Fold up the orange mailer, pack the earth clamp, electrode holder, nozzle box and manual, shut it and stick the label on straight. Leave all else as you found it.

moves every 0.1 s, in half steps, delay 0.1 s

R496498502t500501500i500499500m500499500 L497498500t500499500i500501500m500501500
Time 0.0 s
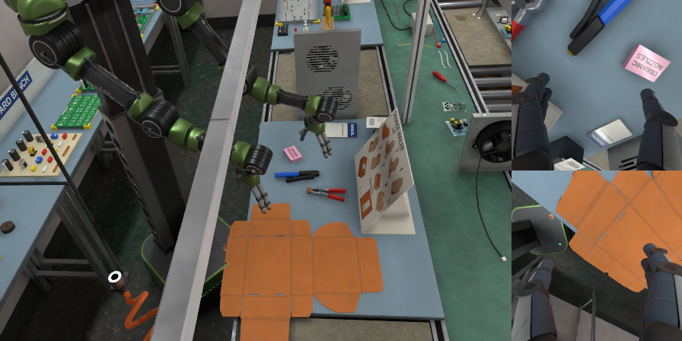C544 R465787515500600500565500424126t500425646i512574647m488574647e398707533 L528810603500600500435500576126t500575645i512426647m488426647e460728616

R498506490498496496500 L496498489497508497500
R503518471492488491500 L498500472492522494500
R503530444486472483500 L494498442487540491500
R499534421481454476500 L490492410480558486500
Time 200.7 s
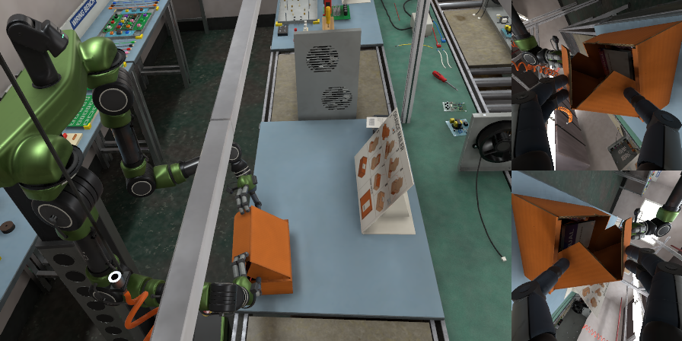C544 R462801450513537592458418538080t500451645i512548647m488549646e364771425 L463801509513535407543582537081t500549645i512451647m488451646e365771532

Rm500498500 Li500503500
Lm500503500
L501490508502502501500t500509500i500493500m500493500
Rm500498501 L508478525500508503500t500510500i500489500m500490500
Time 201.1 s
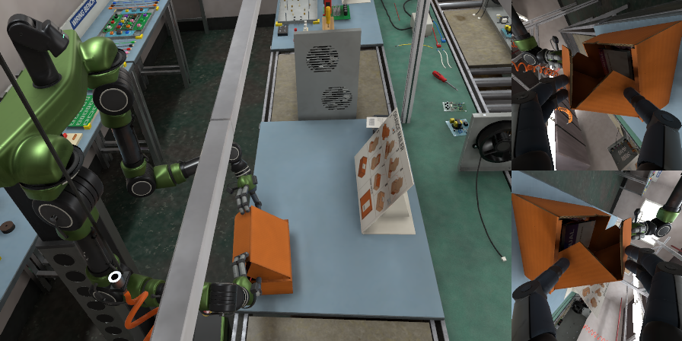C544 R462801450513537592458418538081t500451646i512548647m488549646e364771425 L463801510513535407542583537082t500550646i512452647m488450647e365771532

Rm500497501 L522456542499522507500t500509500m500490500
L535436551500542513500i500495500m500495500
L560432538501558514500m500499500
L586448507503566508500
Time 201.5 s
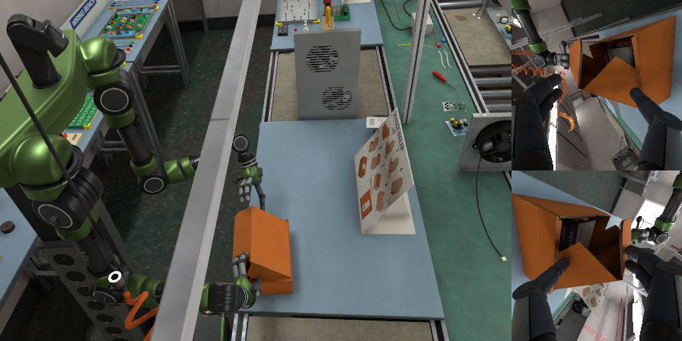C544 R462801450513537592458418538081t500451646i512548647m488548647e364771425 L468793516494535407544585529100t500559646i512442647m488441647e382771538

L605480466503564500500
Rm500497500 L611516432504556493500
L602548408502546491500
L585574397501536493500
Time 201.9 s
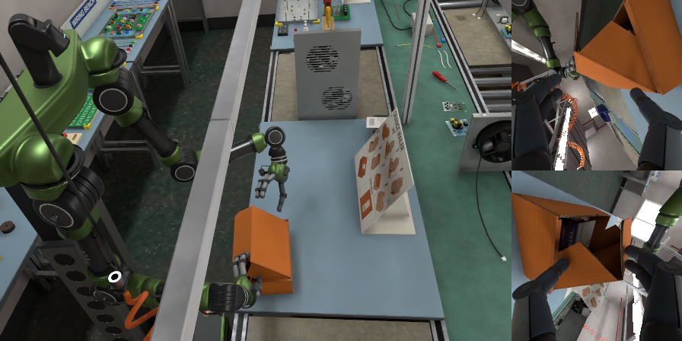C544 R462801450513537592458418538081t500451646i512548647m488549647e364771425 L484794509464537414552584514100t500559646i512442647m488441647e410762540

L563588401501530496500
L537592413502522501500
Rm500496500 L512576437502516501500
L493550462503508497500
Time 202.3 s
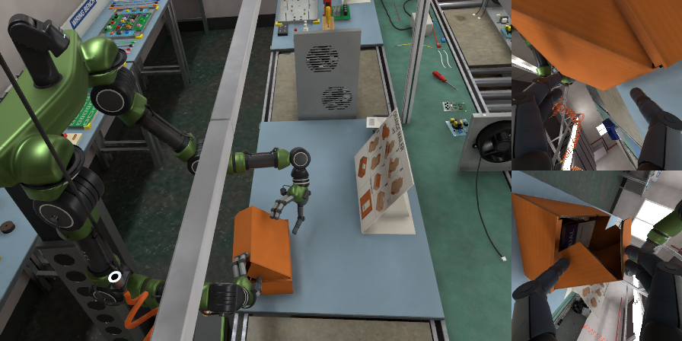C544 R462801450513537592458418538081t500451646i512548647m488549647e364771425 L493807495451536421554584505100t500559646i512442647m488441647e426753536

R498496496 L479526482503504487500
R498488490 L471512494503502481500
R503476487498504499500 L473506498501502483500
R512464489497508500500
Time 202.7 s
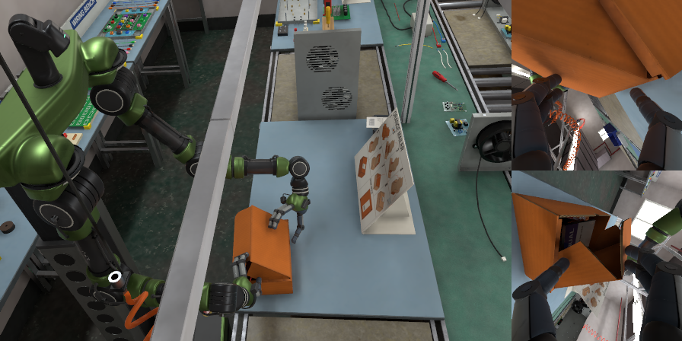C544 R462800449513537592459418539079t500451646i512548647m488546647e364771425 L489811492452541423560580505100t500559646i512442647m488441647e421757534

R524448497493516502500m500501500
R535426509486526504500
R527408533481536510500
R505396565480544514500m500502500
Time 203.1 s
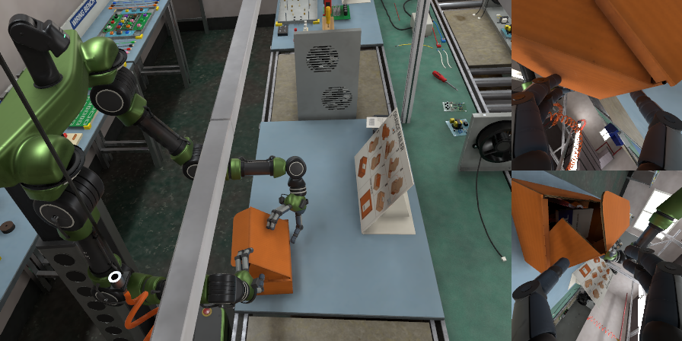C544 R467790450523543587466420549080t500451646i512548647m488547647e365771425 L489811492452542423561579505100t500559646i512442647m488441647e420758534

R473406584491550516500
R445426590512554510500
R431454581533556507500
R429480571547558506500
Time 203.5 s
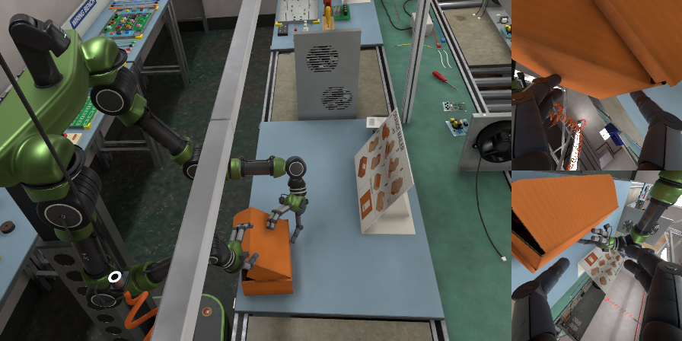C544 R463778462541547578485419556080t500451646i512548647m488548647e360771423 L489811492452542423561579505100t500559646i512442647m488441647e419758534

R434500565552556507500
R441514566546552508500
R450522568537546506500
R459528570530540505500
